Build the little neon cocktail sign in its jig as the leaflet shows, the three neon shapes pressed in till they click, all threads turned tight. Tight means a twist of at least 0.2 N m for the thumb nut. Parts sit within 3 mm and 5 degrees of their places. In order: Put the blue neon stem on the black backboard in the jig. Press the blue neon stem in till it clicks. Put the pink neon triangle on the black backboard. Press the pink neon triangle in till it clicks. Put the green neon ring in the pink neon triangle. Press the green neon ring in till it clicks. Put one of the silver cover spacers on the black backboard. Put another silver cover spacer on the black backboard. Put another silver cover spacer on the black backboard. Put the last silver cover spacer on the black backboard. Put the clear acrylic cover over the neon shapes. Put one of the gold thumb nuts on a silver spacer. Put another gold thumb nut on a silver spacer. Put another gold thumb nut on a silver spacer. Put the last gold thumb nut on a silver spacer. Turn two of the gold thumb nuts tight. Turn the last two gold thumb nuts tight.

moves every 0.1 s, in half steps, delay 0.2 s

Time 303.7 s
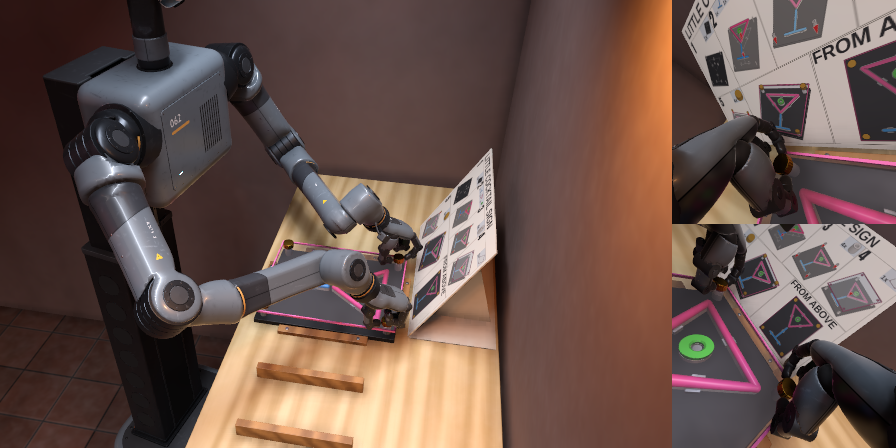C536 R528742486500600499592501539012t517527607i526567608m506544572r487540565e433672431 L539742543500600499422499437013t517475607i526433609m506456573r487460564e467700601

R500502498502464500500t500498500i500499500 L498500500502464500500t500498500
R496502498502502500500t500502498i500495498m500500499r500500498 L498500500502502500500t500502500i500501500
R494502500500542500500t500507497i499490496m500500497r500500497 L498500502500542500500t501499499i500505498m500500499r500500499e502492548
R494502502500566502500t501510496i499489495 L500500502500568500500t501494497i499509496m500500497r500500497
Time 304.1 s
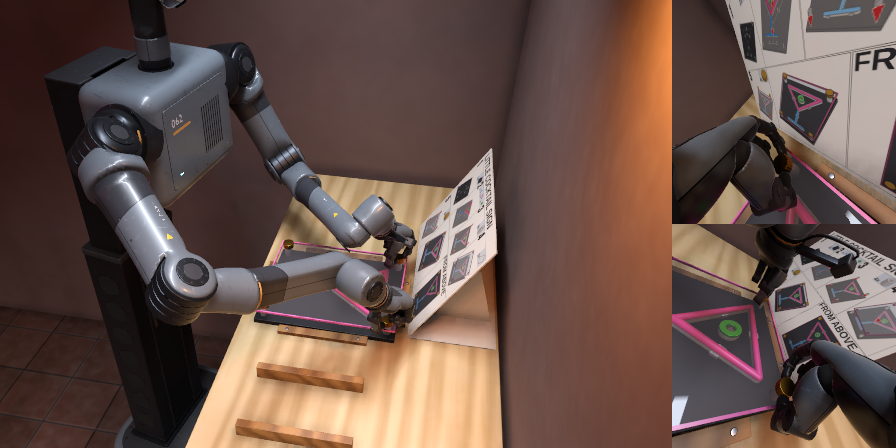C536 R529742486500600500577500564011t518528607i526567608m506544574r487540567e438663429 L540742543500600500444500417011t517472608i526434609m506456575r487460566e467701591

R496502502500584500500m500500497r500500497 L500500502500584500500t501489496i499512495
R496500502500600498500t502509497i499489496m500500497r500500497 L502500500498598500500m500500497r500500497e502464606
R496500502500610498500m500500497r500500497 L502500500498608500500t501489496i499512495m500500497r500500497
R496500502498612500500m500500497r500500497e503564580 L502500500498612502500m500500497
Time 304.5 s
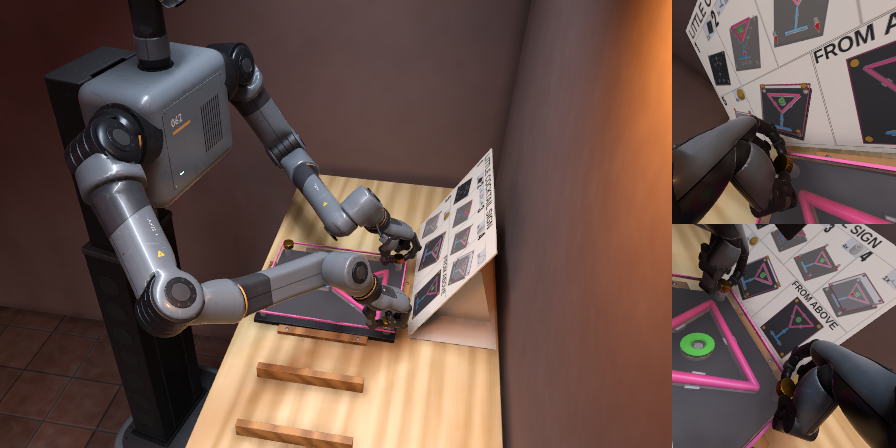C536 R528743486499600500600501507008t516530606i526565608m506544570r487540563e430679436 L540742543500600501406500465010t517472607i526436608m506456572r487460563e468697611

R498500502498612500500m500500497r500500497 L504502498498612502500m500500497r500500497
R498500502498612500500 L504502498498612502500i499511495m500500497r500500497e539410579
R498500504500608500500t503510496i499489495m500500497r500501498 L502502498498608502500
R500500504500600500500e548508596 L502502498498600502500t502490496m500500497r500499498
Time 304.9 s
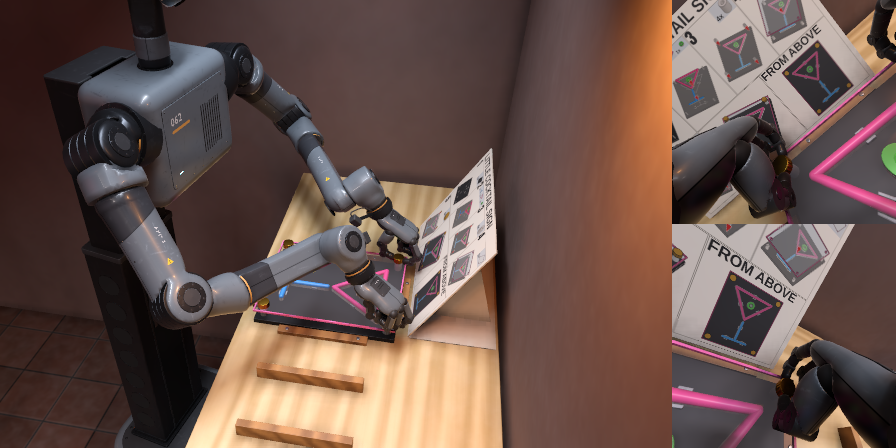C536 R528743487500600500573500431008t517529607i526565609m506544567r487540559e433691455 L541742543500600501411500546010t516472607i525436608m506456568r487460560e473681630

R500498504498586500500t502507497i500492496 L502502498498586502500t502493497i500507497m500500498
R500498502498550502500t501502499i500498499m500500501r500499500 L504500500498552500500t501498499i500502499m500500501r500500501
R500498502500518502500t500499500i500501500m500500502r500499501 Lt500501500i500499500
Rt500499500i500502500 Lt499502500i500499500
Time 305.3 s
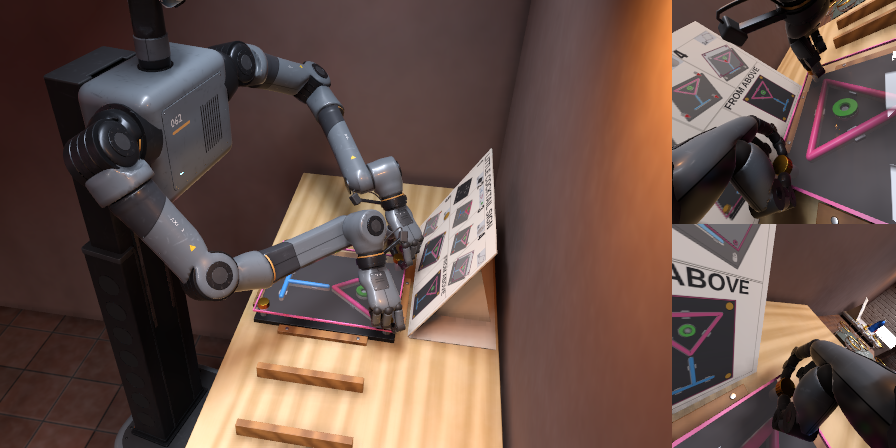C536 R528743487500600500524499403008t517529607i526565609m506544565r487541558e440692469 L541742542500600500450500587010t517472607i525436608m506456565r487459558e483666635

Rt500498500i500502500 Lt499503500i500498500
Rt500497500i500502500 Lt499503500i500497500
Rt500497500i500502500 Lt499503500i500496500
Rm500500501r500500501 Lt499503500
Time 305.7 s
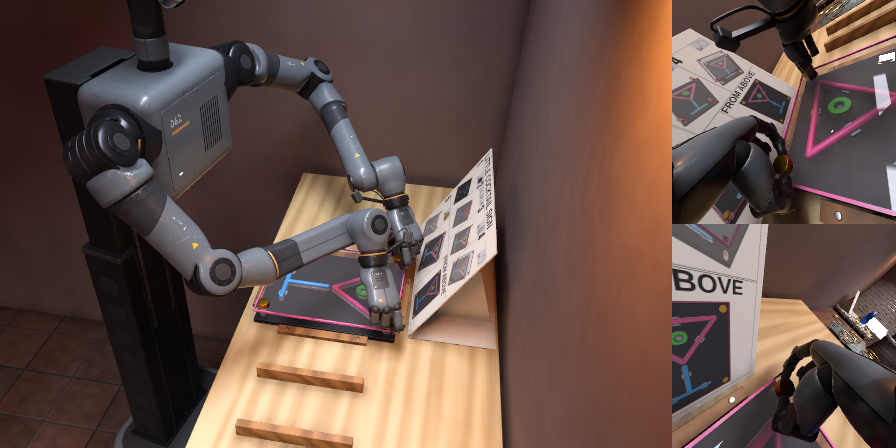C536 R527743487500600500520500402012t516527607i526568609m506544567r487540559e441691472 L541742542500600500453500588014t517475607i526434608m506456567r487459559e485663635

Rt500498500m500499504r500500504 Li500497500
R500500498500476498500t501498500m500500506r500500505 L498502498500478500500t500501500
R500502498500442500500m500500506r500500505 L498502498502442500500t500499500
R498502496500418500500r500500504e461500415 L496502500502416500500t501499500m500500501r500500501
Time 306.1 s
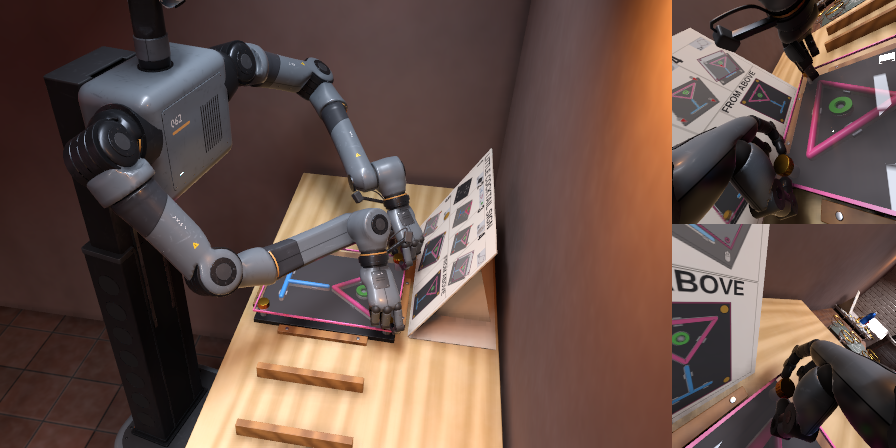C536 R528743487500600500527500404016t517524607i526569609m506543570r487540562e440692470 L541742542500600500448500585018t516478607i526431608m506456567r487459559e483665635

R498500496502402500500m500500502 L496500500500400500500t502499500i500501500m500500507r500500507
R500502496502392500500 L498500500500390498500t502496500i500504500m500500505r500500505
R502502496502388500500m500500501e464462397 L498500502502386498500t501500500i500500501m500500506r500500506e463588423
R500502498502386500500 L498500502504386498500
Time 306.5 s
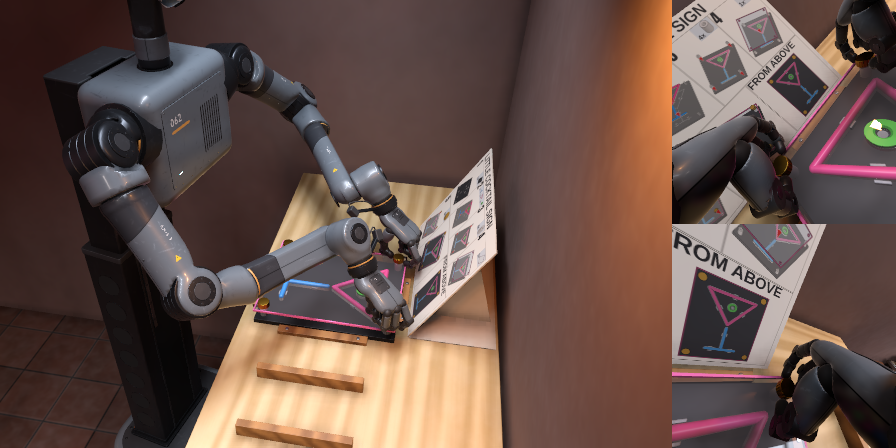C536 R528743487500600500576500435017t517523607i526569609m506544574r487540566e434691456 L541742542499600499409499542017t517477607i526431608m506456571r487460563e474679631

R500502498502388500500i500501501 L498500500504388498500
R500502498502390500500t500503501i500497501e515420431 L496500498502390500500t500498501i500503501e496550386
R502502498502404502500t500504501i500496501 L496500498502402500500t500496500i500505500
R502504496502418502500t500504500i500496500 L498500500504416500500t500496500
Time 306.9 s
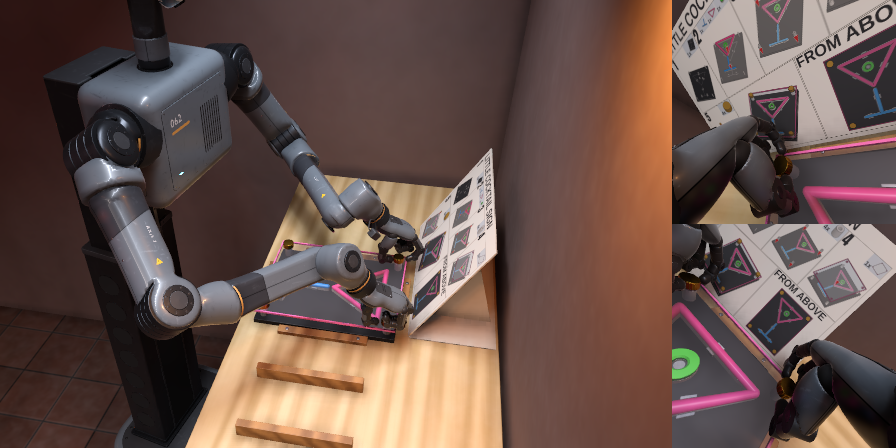C536 R528742486500600499599500513016t517523607i526569608m506544575r487540566e429681437 L540742543500600499408500461017t517477607i526431609m506456575r487460567e468696613

R502504498502434502500t500503500i500501500 L498500502504432500500t500496500i500501500
R500502496502462500500t500502500 L496500500502460500500t500500501
R498502496502496500500t500499500i500500501 L498500500502496500500t501499499i500503499m500500499r500500499
R498504500500536502500t500499499i500496499m500500499 L500500500500536500500t501496498i500507497m500500497r500500497e504494542
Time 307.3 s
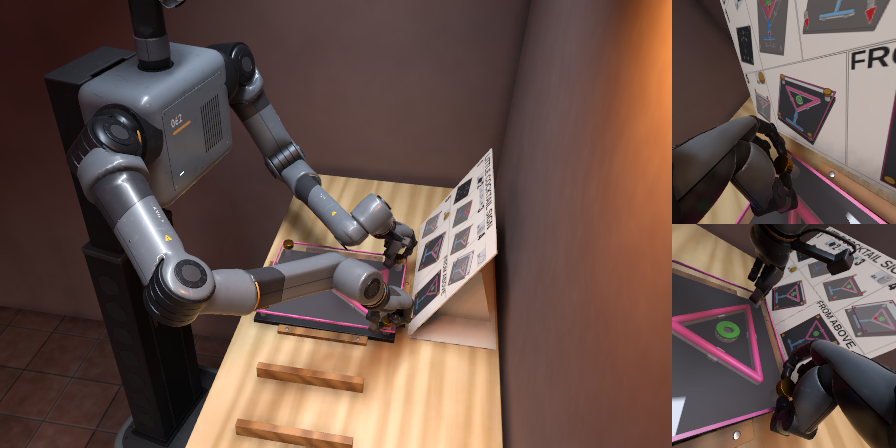C536 R529742487500600500577500564011t518528607i526567608m506544575r487540566e437664429 L540742543500600500443500418011t517473608i526435609m506456575r487460567e468701593

R498504502500564502500t500503499i499492498m500500497r500500497 L502500500500564500500
R498502500500582500500t500506498i499491497 L502500500500580500500t500499499i500503498m500500497r500500497
R500502498498598500500m500500497r500500497 L502500500498596500500t500498499i500503498m500500497r500500497e500466604
R500502496498610500500t501506498i499492497m500500497r500500497 L502500500498608502500t500497499i500504499m500500497r500500497
